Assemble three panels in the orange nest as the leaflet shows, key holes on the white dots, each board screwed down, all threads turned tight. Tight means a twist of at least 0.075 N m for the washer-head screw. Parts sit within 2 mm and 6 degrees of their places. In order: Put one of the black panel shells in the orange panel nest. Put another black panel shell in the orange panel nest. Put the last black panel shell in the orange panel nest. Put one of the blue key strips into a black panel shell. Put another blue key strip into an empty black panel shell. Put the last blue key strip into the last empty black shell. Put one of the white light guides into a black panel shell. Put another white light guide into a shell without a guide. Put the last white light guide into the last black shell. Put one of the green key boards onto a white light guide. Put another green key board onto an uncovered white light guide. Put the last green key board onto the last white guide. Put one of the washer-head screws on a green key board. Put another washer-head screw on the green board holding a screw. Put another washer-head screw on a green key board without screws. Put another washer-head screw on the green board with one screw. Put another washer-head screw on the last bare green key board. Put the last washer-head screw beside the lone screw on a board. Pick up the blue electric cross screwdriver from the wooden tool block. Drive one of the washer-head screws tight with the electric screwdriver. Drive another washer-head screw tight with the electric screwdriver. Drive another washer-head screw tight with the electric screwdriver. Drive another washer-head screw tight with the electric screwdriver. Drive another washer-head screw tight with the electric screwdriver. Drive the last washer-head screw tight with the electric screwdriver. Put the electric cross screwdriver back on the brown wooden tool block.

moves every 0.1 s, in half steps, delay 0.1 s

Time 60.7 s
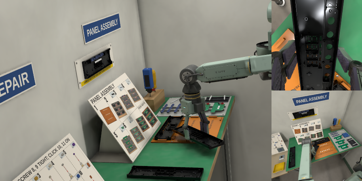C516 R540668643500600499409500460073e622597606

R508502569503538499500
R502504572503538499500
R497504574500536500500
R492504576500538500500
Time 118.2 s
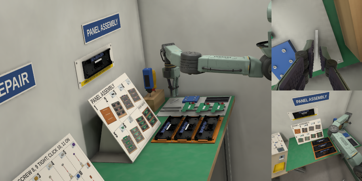C516 R529669794500600500425500567011e547610706

R502532501500498500500
R502538501
R502532501
R500520500
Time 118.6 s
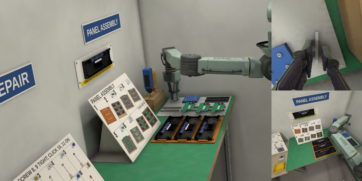C516 R529676794500600500425500566016e547613706

hold
hold
R500498500500500500491
hold
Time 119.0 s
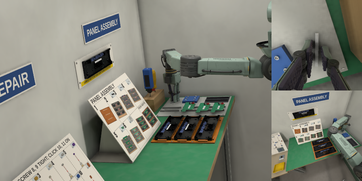C516 R529677794500600500425500566015e547613706

hold
hold
R500500500500500500497
hold
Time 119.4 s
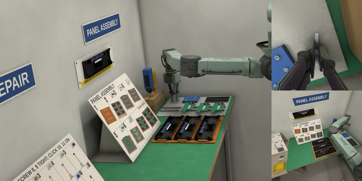C516 R529677794500600500425500566006e547613706

R500498500
R500480500
R501462494
R508460461500496500500
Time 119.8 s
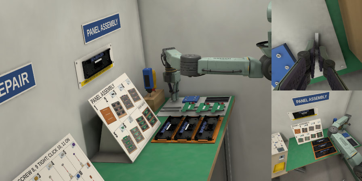C516 R529673794500600500425500566005e547611705

R517472426500492500500
R521484403500490500500e496492400
R523494395500490500500
R523500393498490499500
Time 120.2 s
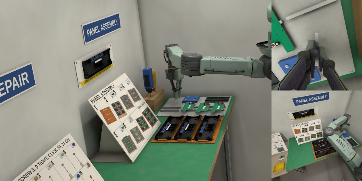C516 R533669776499600500421499561005e546609686

R523502393499490497500
R524502392499488497500
R523502391499488497500
R523500393498490499500
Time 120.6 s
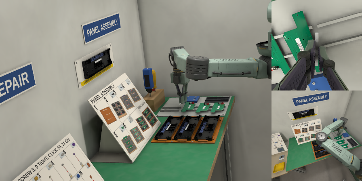C516 R538669756499600500417499555005e549608668

R523502393498490499500
R525502394498490499500
R524502392499488497500
R523502395499488497500
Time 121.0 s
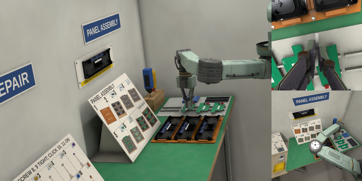C516 R544669730499600500412499548005e562607641

R523502393498490499500
R523502393500490500500
R523502393500490500500
R523504393498488499500
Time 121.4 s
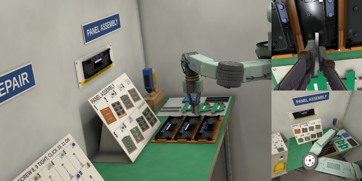C516 R549669707499600501409499541005e580609622

R523504393498488499500e599516431
R522502401499490497500
R521502408499492497500
R516502427498494499500
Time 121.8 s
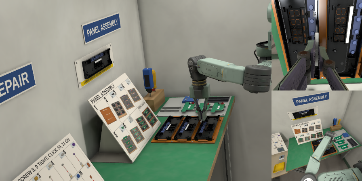C516 R553670688500600500406500534005e596611611

R510502452498496499500
R504502478498498499500
R501500494
R500500500
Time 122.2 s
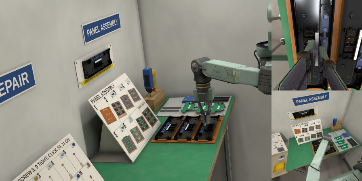C516 R555670679500600500405500532005e608613606

hold
hold
R500506500499500497500
R498512499
R498514499499500497500
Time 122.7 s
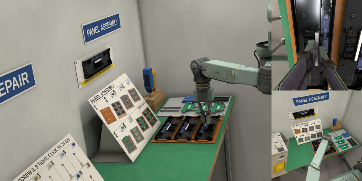C516 R555672679501600499405502532005e607613606

R500514500
R500514500
R500512500
hold
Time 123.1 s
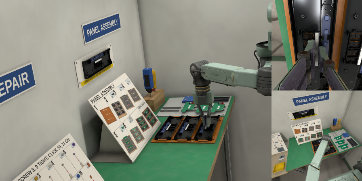C516 R555674679502600499405502532005e607614607

R500502500
hold
hold
R500500500500500500505
hold
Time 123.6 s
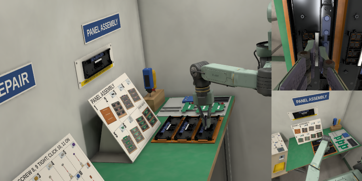C516 R555675679502600499405502532005e607614606

hold
hold
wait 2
R500496500
R500476500
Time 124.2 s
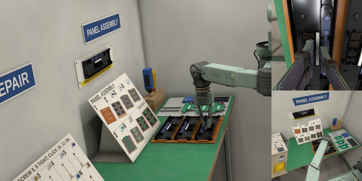C516 R555674679502600499405502532011e607614606

R494454504
R464438514
R435432524501500503500
R420432532
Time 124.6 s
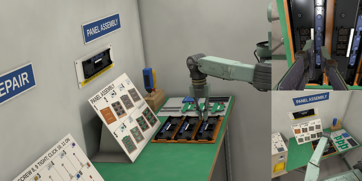C516 R548662682501600499405501532011e601608610

R422436531
R439452524501500503500
R459468515
R479484507
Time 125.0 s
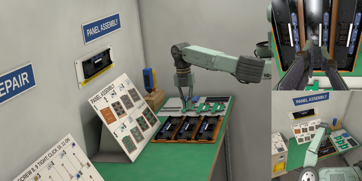C516 R535651687500600500405500532011e590602617

hold
hold
hold
hold
